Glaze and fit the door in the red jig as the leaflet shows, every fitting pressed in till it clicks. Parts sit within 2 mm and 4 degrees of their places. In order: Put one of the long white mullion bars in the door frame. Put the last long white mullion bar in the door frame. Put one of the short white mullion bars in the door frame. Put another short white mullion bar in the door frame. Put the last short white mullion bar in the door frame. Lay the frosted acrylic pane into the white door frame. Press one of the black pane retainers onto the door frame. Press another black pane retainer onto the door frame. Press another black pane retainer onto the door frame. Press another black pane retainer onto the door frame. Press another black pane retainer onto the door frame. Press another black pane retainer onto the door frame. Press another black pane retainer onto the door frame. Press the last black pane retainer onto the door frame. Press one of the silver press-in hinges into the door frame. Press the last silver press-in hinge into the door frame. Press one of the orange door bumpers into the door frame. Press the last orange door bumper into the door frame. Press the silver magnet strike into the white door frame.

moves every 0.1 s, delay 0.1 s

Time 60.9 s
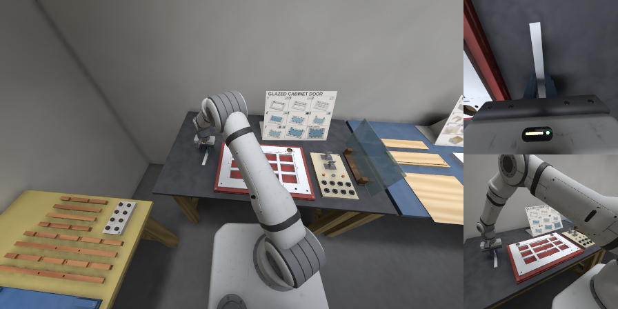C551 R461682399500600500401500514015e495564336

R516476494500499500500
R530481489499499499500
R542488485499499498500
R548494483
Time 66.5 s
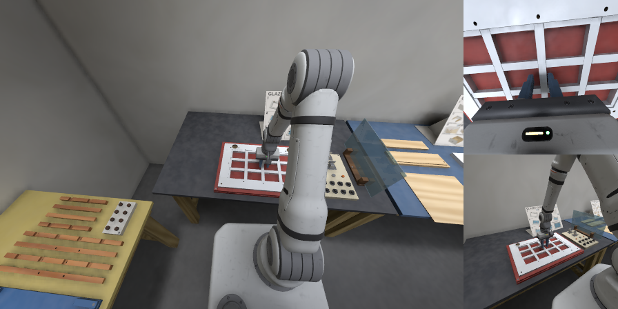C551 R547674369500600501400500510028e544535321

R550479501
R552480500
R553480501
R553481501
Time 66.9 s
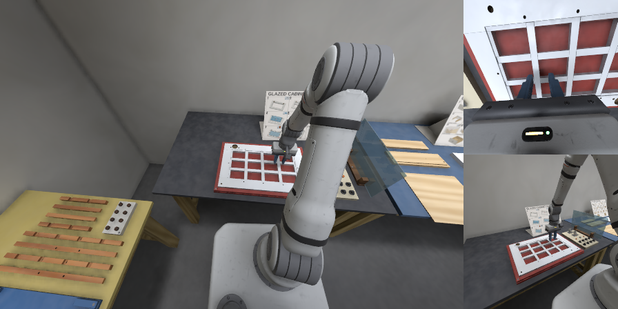C551 R567665369500600501400500510031e554532315

R552480501
R552480501
R552480501
R553480501
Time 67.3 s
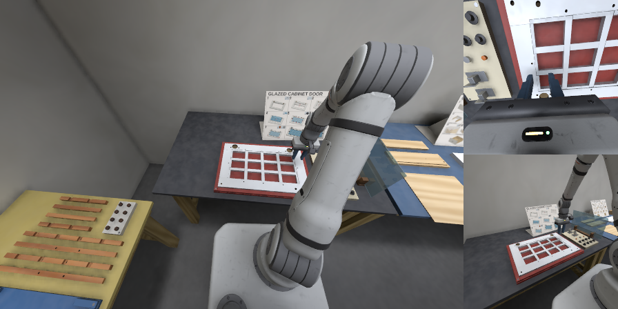C551 R589656369500600501400500510031e562532310

R553480501500499499500
R553480501
R552481501
R552481501
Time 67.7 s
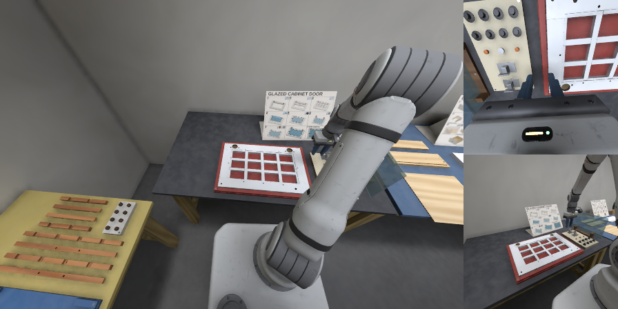C551 R612648369501600501400500509031e571534308

R553481501
R553480501
R553480501
R552481501
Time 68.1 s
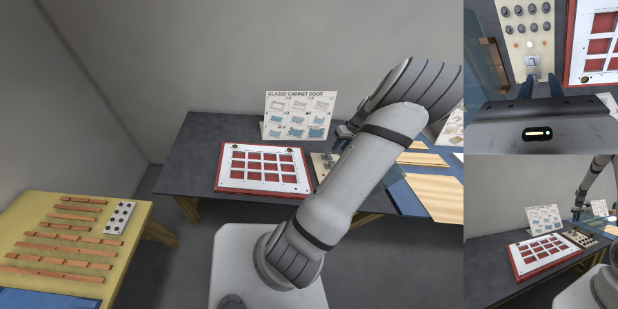C551 R634640370501600500400501509031e581539308

R552481501
R553480501
R553480501
R550482500
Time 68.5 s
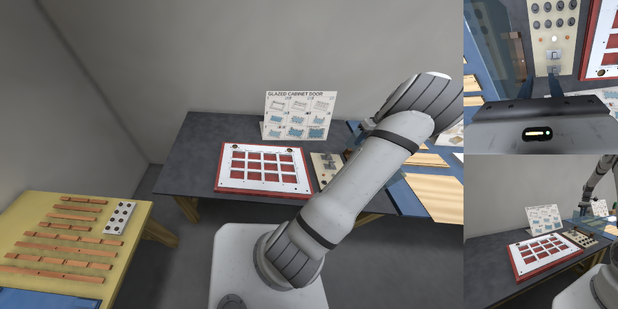C551 R656631370501600500400501509031e592547310

R546484501
R536491501
R523503500
R511508500
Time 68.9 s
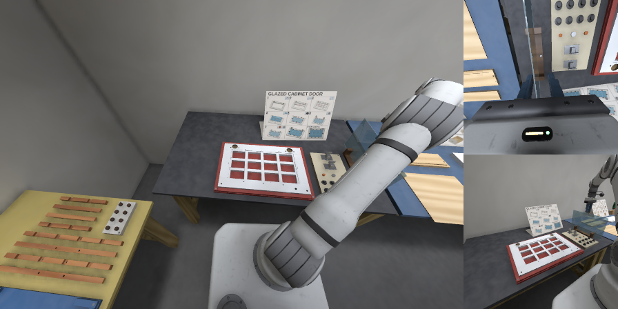C551 R673626370501600500400501509031e601558312

R504505500
hold
hold
R499508500499500499495
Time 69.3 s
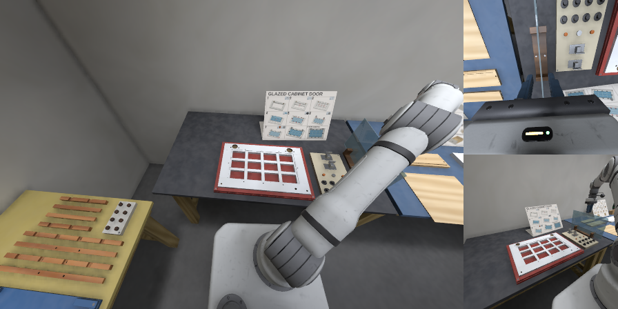C551 R675628370501600500400501509031e602559312

R499516500499501499489
R499520500500501500500
R500518500500500500490
R500514500500500500500
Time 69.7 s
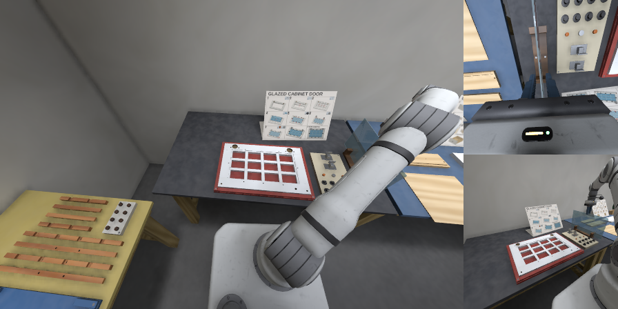C551 R674634370502600500400502510016e603560313

R500510500
hold
hold
hold
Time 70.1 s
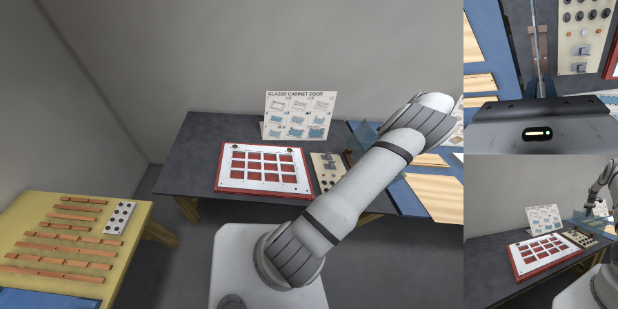C551 R675638370502600500400502510014e603561313

R500500500500500500486
hold
hold
hold
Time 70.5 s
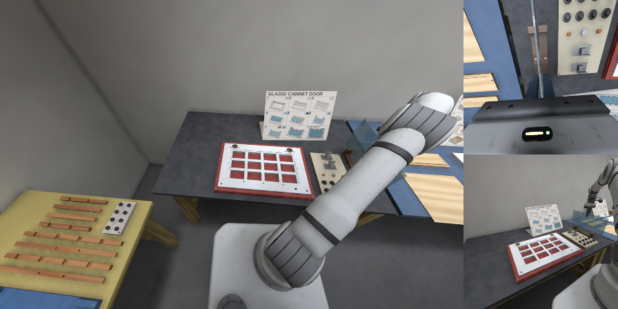C551 R675638370502600500400502510003e603561313

hold
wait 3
R500488500
R500475500
R499461500
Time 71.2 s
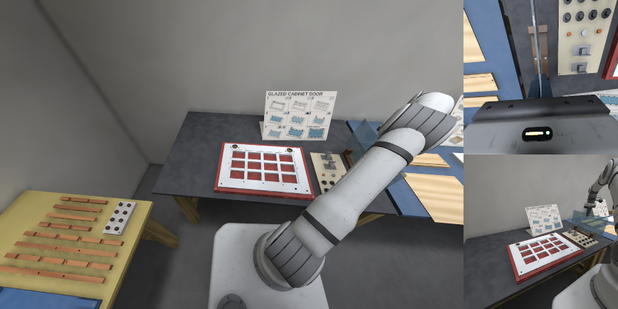C551 R675635370502600499400502509003e602560313

R496455500500498501500
R481461501501491503500
R464474501501485505500
R450489501500483506500
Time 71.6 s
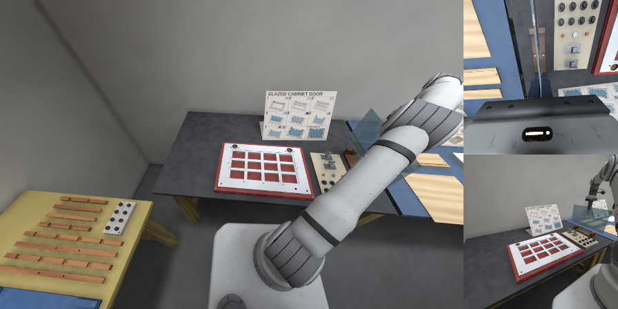C551 R669619370499600500400499501003e597553311

R446498501499483506500
R445504500499483506500
R444504500498483506500
R444504500498482506500
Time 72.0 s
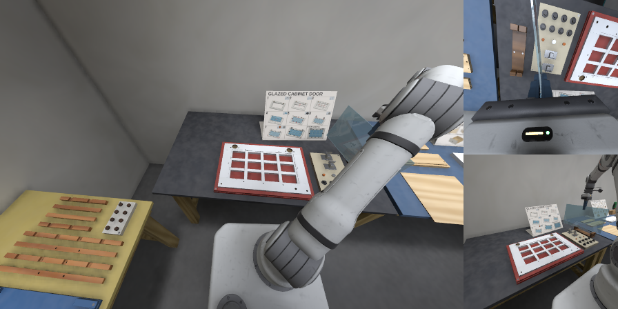C551 R647619370491600498403490476003e586542309

R445505500498482507500
R445505499497483506500
R445504499497483506500
R445504500497482506500
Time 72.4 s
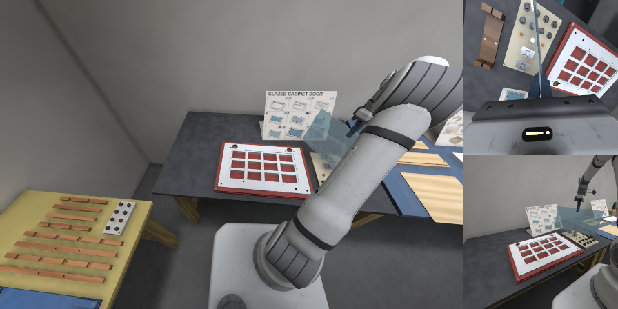C551 R624622371484598491414482453003e576536308

R446504500497482506500
R446504499496483505500
R445504499495483505500
R446504499495483505500
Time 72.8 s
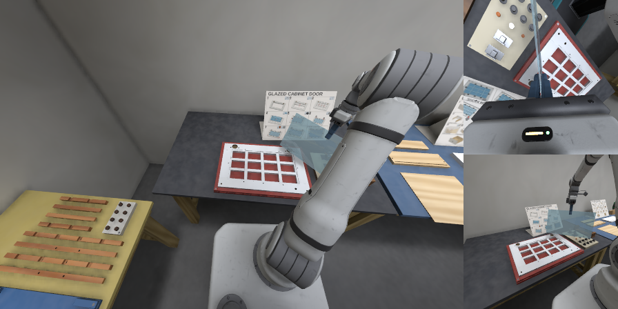C551 R601624370480596481430473434003e566532309

R447504499495482504500
R447504499495482504500
R446504499495483504500
R447504499495483504500
